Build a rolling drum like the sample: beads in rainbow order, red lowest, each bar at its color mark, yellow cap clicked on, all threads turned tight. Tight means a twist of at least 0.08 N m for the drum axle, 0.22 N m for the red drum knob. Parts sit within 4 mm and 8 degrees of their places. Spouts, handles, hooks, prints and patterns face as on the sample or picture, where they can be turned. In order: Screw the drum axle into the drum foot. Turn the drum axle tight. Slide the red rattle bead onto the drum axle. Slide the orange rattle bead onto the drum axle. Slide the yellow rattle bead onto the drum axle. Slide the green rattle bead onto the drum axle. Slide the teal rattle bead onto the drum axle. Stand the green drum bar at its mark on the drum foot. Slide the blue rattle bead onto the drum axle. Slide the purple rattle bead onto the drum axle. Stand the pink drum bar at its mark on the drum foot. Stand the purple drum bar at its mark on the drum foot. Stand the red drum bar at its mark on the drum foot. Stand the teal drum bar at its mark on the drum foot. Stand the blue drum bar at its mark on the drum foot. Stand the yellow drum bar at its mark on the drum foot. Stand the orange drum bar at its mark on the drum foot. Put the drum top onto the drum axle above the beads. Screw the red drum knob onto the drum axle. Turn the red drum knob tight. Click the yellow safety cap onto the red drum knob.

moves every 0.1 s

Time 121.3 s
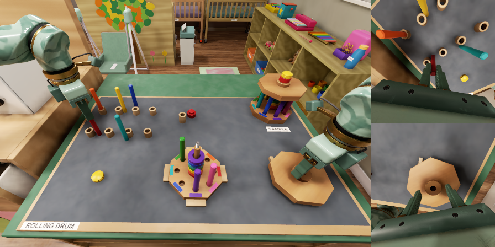C547 R577596299500600500591500541061e635531255 L427587339499600501566502425013e387524279 E500546

hold
L500495500
L500486500
L506475500
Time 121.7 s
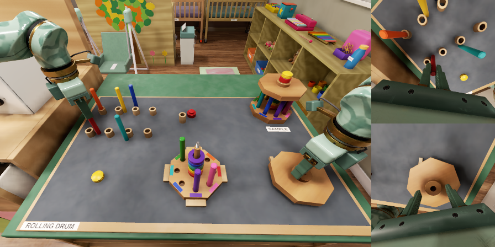C548 R577596299500600500591500541061e635531255 L427585339499600501566502425013e387523279 E500546

L517467500
L530468502
L543477504e526484516
L550485504e531488520
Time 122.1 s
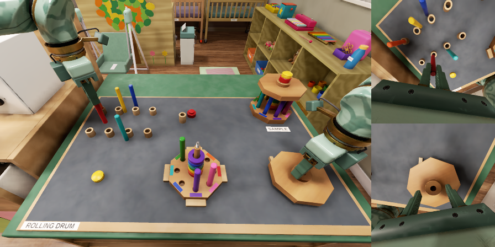C547 R577596299500600500591500541061e635531255 L439572340499600501566502425013e395516284 E500546

L552488504e534491520
L552490502
L552490500
L551489496
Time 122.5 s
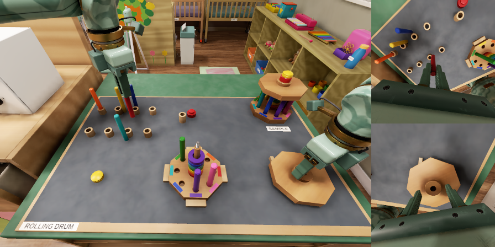C548 R577595299500600500591500541061e635531255 L462567341498600501567502425013e410512292 E500546

L551489491
L550489486
L548489481
L545489476
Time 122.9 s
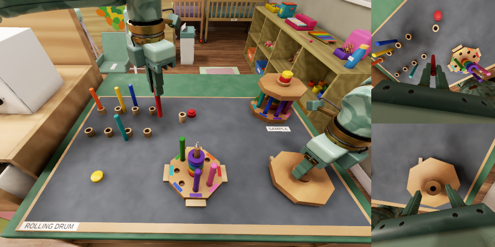C548 R577595299500600500591500541061e635531255 L484562336498600502567502425013e425509296 E500546

L542489471
L539489466
L537490463
L535490462
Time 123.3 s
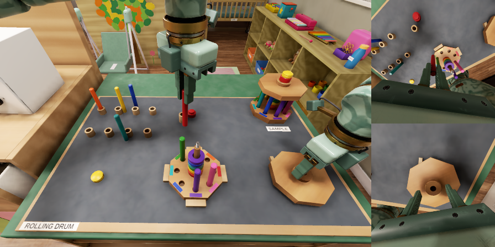C547 R577595299500600500591500541061e635531255 L503558322499600502567503425013e436505296 E500546

L535490461
L532498463
L527511468
L520522477
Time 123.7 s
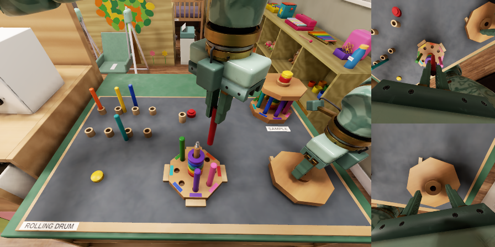C547 R577595299500600500591500541061e635531255 L517558307499600502567503425013e446504296 E500546

L511530487
L505533494
L501533498500500499500
L500529499
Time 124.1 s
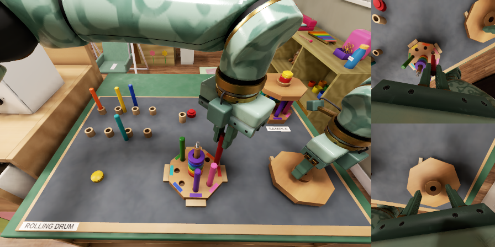C547 R577595299500600500591500541061e635531255 L520570303499600502567502425013e449512299 E500546

L500523500
L500515500
hold
hold
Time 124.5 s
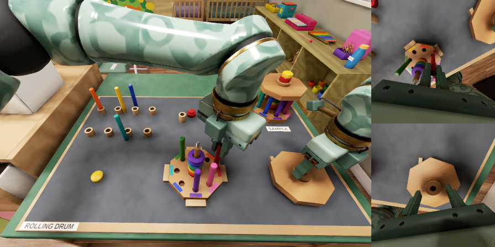C547 R577595299500600500591500541061e635531255 L520579303499600502566502425013e449517300 E500546

L499499499
hold
hold
L500504500
L500508500500500501500
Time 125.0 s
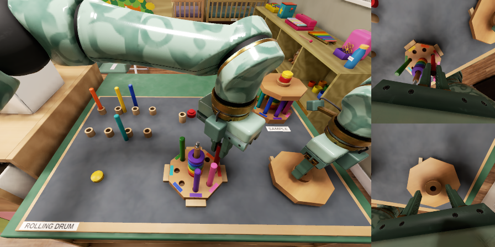C547 R577595299500600500591500541061e635531255 L520580303499600502567502425013e449517300 E500546

L500509499
L500509499
L499509500
L499508500
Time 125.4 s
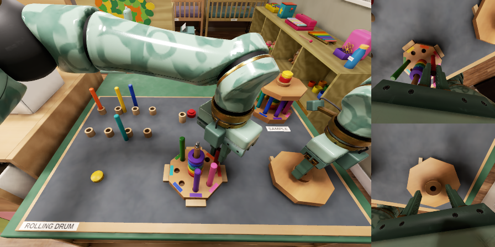C547 R577595299500600500591500541061e635531255 L520584303499600502566502425013e449519301 E500546

L500505500
L500501499
hold
hold
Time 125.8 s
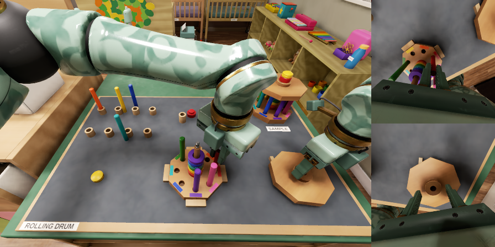C547 R577595299500600500591500541061e635531255 L520586303499600502566503425013e449520301 E500546

L500500500499500500517
hold
hold
hold
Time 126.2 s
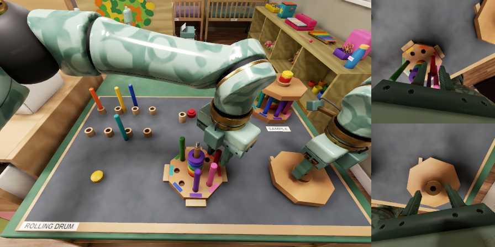C547 R577595299500600500591500541061e635531255 L520586303499600501566502425030e449520301 E500546

L500498499
L500490499
L498480501
L491472508
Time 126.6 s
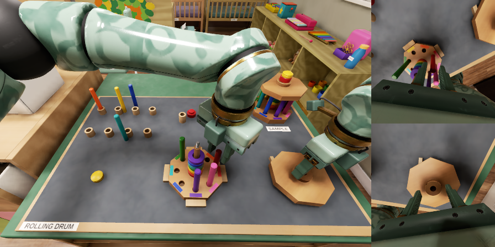C547 R577595299500600500591500541061e635531255 L520581303499600501567502425030e449518300 E500546

L482469516
L471478525
L463490533
L459496536
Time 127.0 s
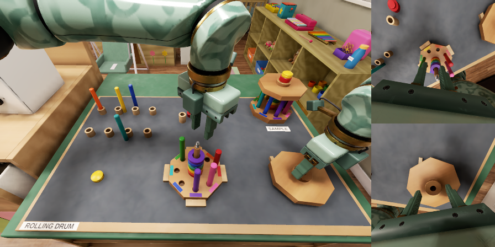C547 R577595299500600500591500541061e635531255 L508572314499600501567502425030e438512299 E500546

L457498534
L455499529501500500500
L452500525
L449500519
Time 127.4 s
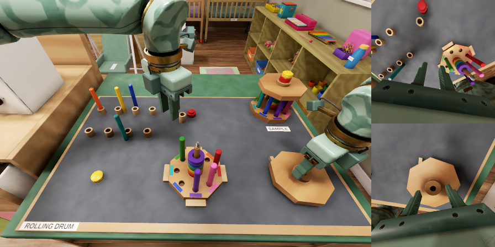C547 R577595299500600500591500541061e635531255 L488571327499600501567502425030e423512297 E500546

L448500514
L448500510
L448501507
L452505505
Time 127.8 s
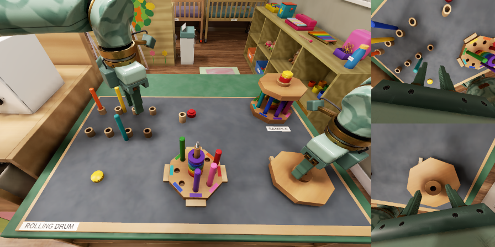C547 R577595299500600500591500541061e635531255 L464572332499600501566502425030e406513290 E500546

L458508504
L472512502
L487513501
L496509500
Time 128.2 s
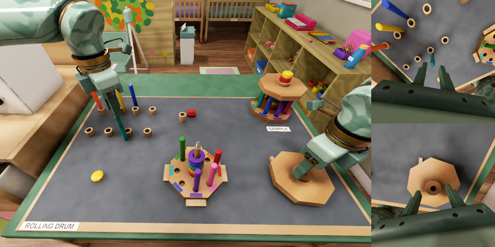C547 R578595299500600500591500541061e635531255 L452576333499600501566501425030e398516286 E500546

hold
L500499499500500500500
hold
L500500500
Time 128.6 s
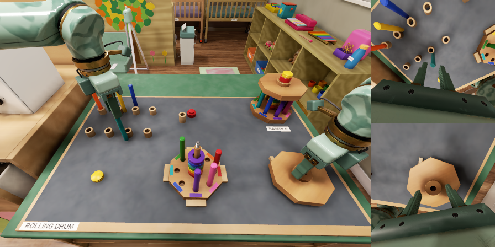C547 R577595299500600500591500541061e635531255 L451578333499600501566502425030e397517286 E500546

L500506500
L500512499
L500515499
L500516499
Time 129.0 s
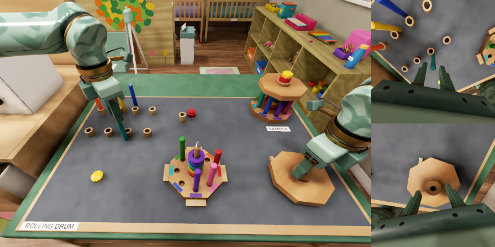C547 R577595299500600500591500541061e635531255 L451582333499600501566501425030e397519287 E500546

L500513499
L500509500
L500504500
hold
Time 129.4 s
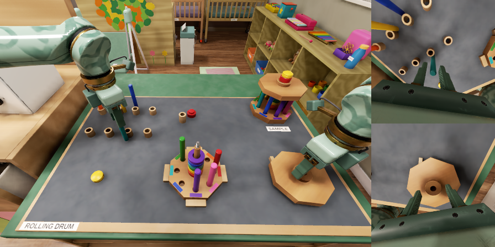C547 R577595299500600500591500541061e635531255 L451587333499600501566501425030e397521287 E500546

hold
L500500499500500500470
hold
hold
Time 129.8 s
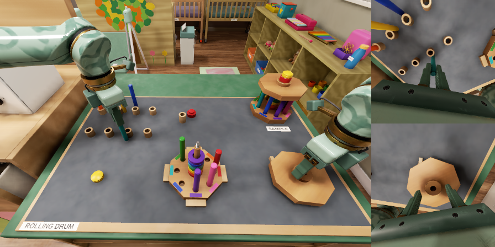C547 R577595299500600500591500541061e635531255 L451587333499600501566501425013e397521287 E500546

hold
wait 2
L500495499
L502487498
L510484493
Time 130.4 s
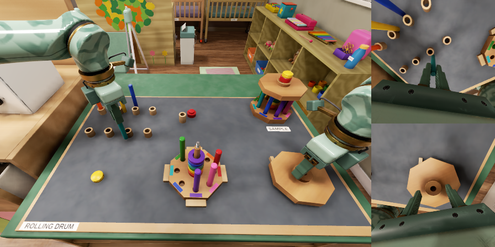C548 R577595299500600500591500541061e635531255 L452584333499600501566502425013e397520287 E500546

L523485483
L534488476
L539491472
L540493471
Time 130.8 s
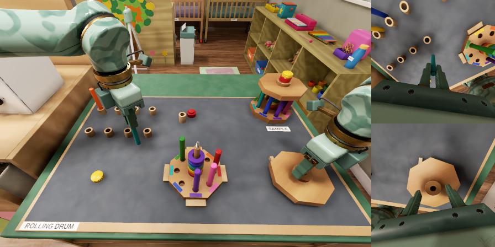C547 R577595299500600500591500541061e635531255 L465579324499600501566502425013e402517290 E500546

L540493471
L539495472
L538496473
L536497474
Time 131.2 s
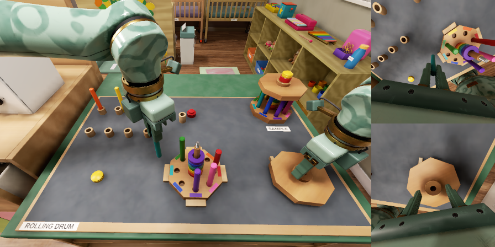C547 R577595299500600500591500541061e635531255 L485577311499600501567502425013e414515295 E500546

L534499476
L527502481
L516506488
L507507494
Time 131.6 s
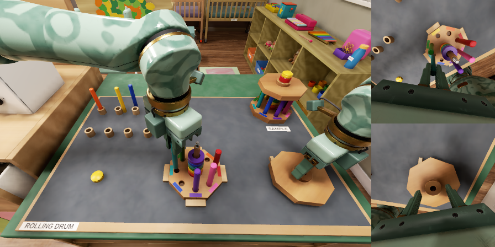C547 R577595299500600500591500541061e635531255 L495579304499600501566502425013e423515298 E500546

L502504498
hold
hold
L500503499
L500508499
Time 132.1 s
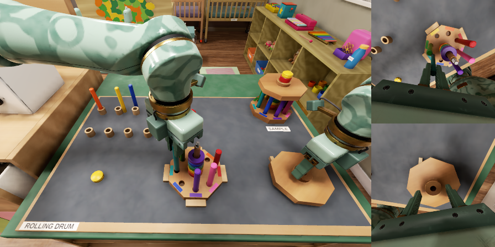C547 R577595299500600500591500541061e635531255 L495580303499600501567502425013e424517298 E500546

L500510500
L500509500
L500509500
L500508499
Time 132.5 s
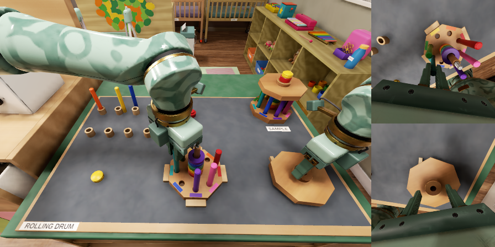C547 R577595299500600500591500541061e635531255 L495584304499600501566502425013e424519299 E500546

L500505499
hold
hold
L500500500500500500517
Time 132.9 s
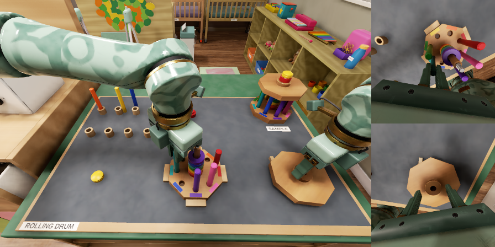C547 R577595299500600500591500541061e635531255 L495586303499600501566502425013e425520300 E500546

hold
hold
hold
L500495499
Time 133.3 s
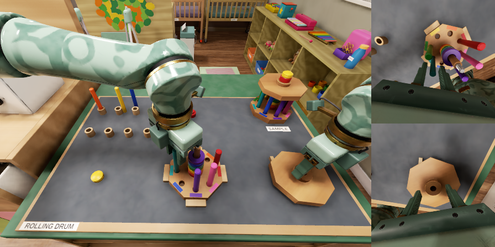C547 R577595299500600500591500541061e635531255 L495586304499600501566502425030e425520300 E500546

L500487499
L497478504
L492471512501498499500
L486473523501496498500
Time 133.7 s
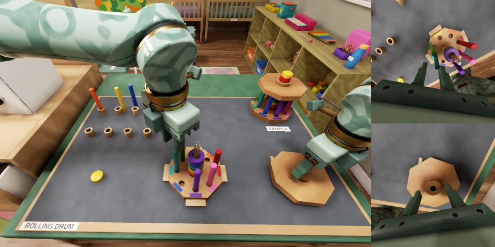C547 R577595299500600500591500541061e635531255 L493575307500600502568502427030e422515298 E500546

L479482534501494498500
L474491541502493498500
L473496543503492499500
L473498543503492499500
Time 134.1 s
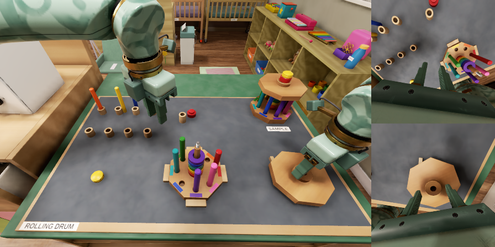C547 R577595299500600500591500541061e635531255 L482572325502600505576501435030e415514294 E500546

L473499543503492498500
L473500544503492498500
L473500544503493498500
L474500543504493498500
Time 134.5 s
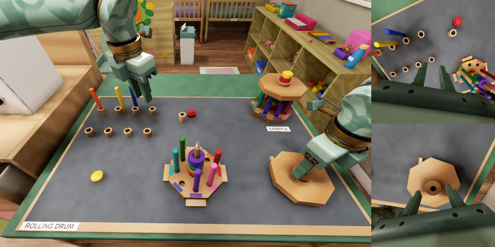C548 R577595299500600500591500541061e635531255 L469571345505599509583501444030e411516294 E500546

L474500543504492499500
L474501542503493499500
L476502541503493499500
L478504538503493499500
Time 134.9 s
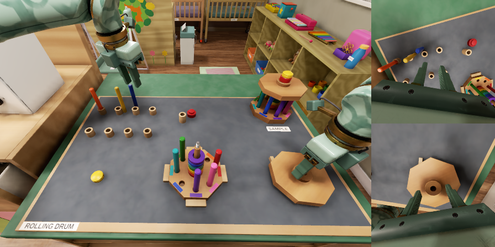C548 R577595299500600500591500541061e635531255 L458572363506599514588501453030e413519295 E500546

L479508534503494499500
L484510527503496500500
L491513516502497500500
L497510506
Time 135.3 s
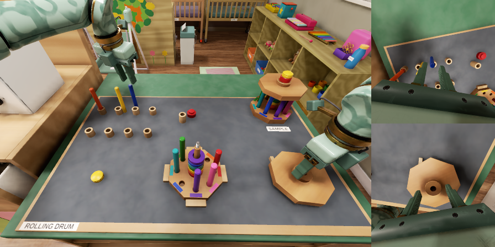C548 R577595299500600500591500541061e635531255 L452577372506598516591502459030e417523298 E500546

L500505501
hold
hold
hold
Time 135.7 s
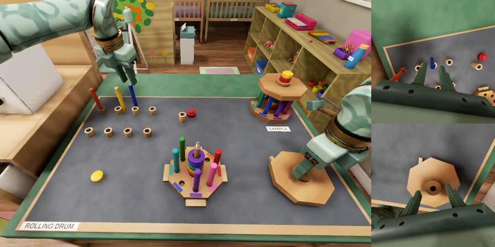C547 R577595299500600500591500541061e635531255 L452577373506598517591502459030e417524298 E500546

L500505500
L500511499
L500516499
L500517499
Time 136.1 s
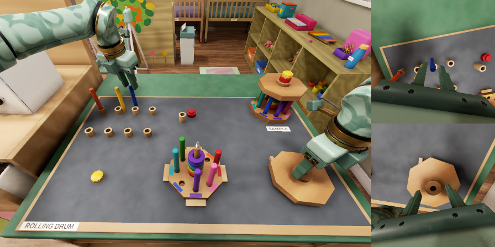C547 R577595299500600500591500541061e635531255 L452583373505598517591502459030e416527299 E500546

L500513500
L500509499
L500504499
hold
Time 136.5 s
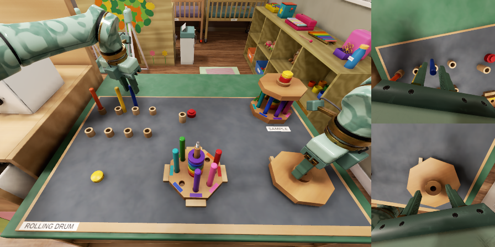C547 R577595299500600500591500541061e635531255 L452586373505598517591502459030e416529299 E500546

hold
hold
L500499500500500500470
hold
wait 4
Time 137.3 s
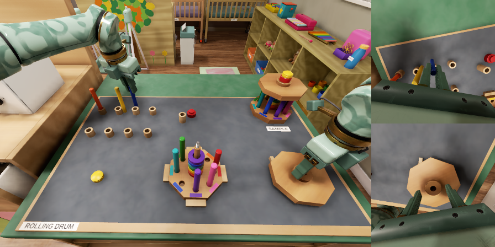C547 R577595299500600500591500541061e635531255 L452586373505598517591502459013e416529299 E500546

L500495499
L500487499
L503476495
L507467487
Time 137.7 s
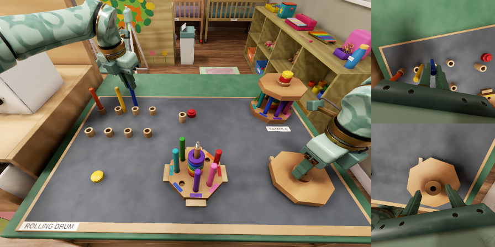C548 R577595299500600500591500541061e635531255 L452581372506598517591502459013e416526298 E500546

L512466477
L519472466
L523479460
L525483458
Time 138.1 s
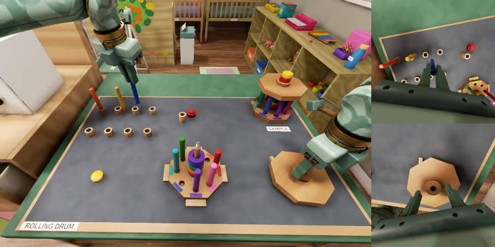C547 R577595299500600500591500541061e635531255 L460569359506598518591502459013e411517294 E500546

L525485456
L525485456
L525485456
L526486456
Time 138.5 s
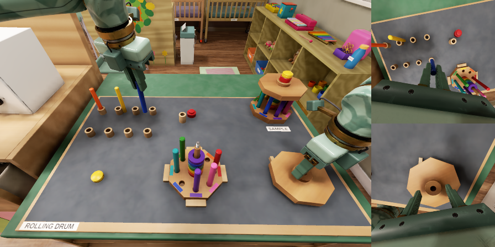C547 R577595299500600500591500541061e635531255 L470563343506598518591502459013e408512291 E500546

L526486457
L525485457
L525485456
L526485456
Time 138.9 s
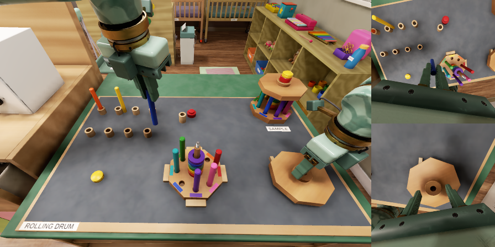C547 R577595299500600500591500541061e635531255 L483556322506598518591502459013e411507290 E500546

L526485456
L526485456
L524493459
L522506463
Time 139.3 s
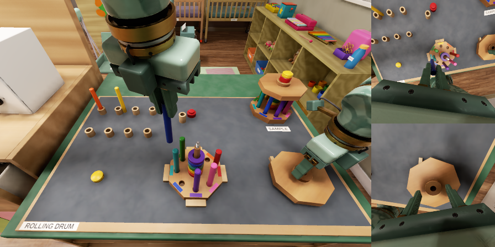C547 R577595299500600500591500541061e635531255 L494551303506598518591502459013e419501290 E500546

L517519472
L510528484
L504532492
L501532497
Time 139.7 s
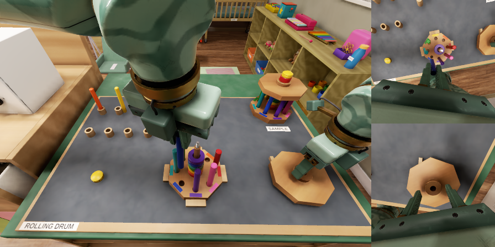C547 R577595299500600500591500541061e635531255 L499562295506598517591501459013e424506294 E500546

L500531499
L500531500
L500528500
L500521499
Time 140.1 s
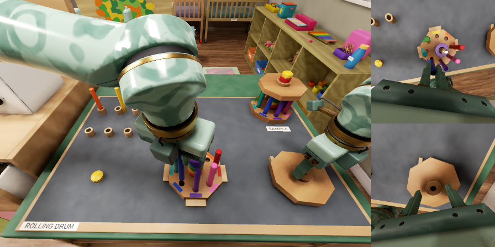C547 R577595299500600500591500541061e635531255 L499576295506598517591501459013e425514298 E500546

L499513499
hold
hold
hold
